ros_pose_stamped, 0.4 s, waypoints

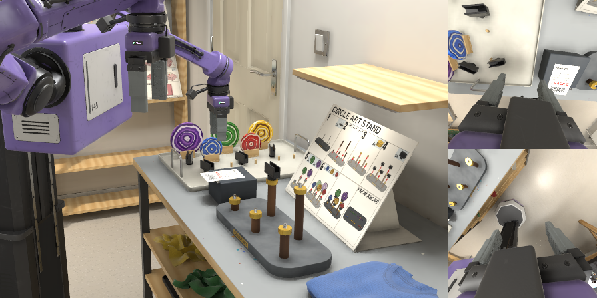R 335 -255 429, 0 0 -100, 0 -100 0, 94. L 288 451 163, 0 0 -100, 47 -88 0, 70. Base. Camera 707 -1243 665, -22 93 -30, 97 23 0
right_pose: {position: {x: 0.3353, y: -0.2552, z: 0.4294}, orientation: {x: -1.000, y: 0.000, z: 0.000, w: 0.000}}
right_gripper: {position: 0.0940}
left_pose: {position: {x: 0.2884, y: 0.4506, z: 0.1635}, orientation: {x: 0.970, y: 0.245, z: 0.000, w: 0.002}}
left_gripper: {position: 0.0699}
base: {forward: 0.0000, left: 0.0000, turn_left: 0.000}

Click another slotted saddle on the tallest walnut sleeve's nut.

right_pose: {position: {x: 0.3356, y: -0.2550, z: 0.4294}, orientation: {x: -1.000, y: 0.000, z: 0.000, w: 0.000}}
left_pose: {position: {x: 0.2350, y: 0.5184, z: 0.0968}, orientation: {x: 0.910, y: 0.415, z: 0.002, w: 0.000}}
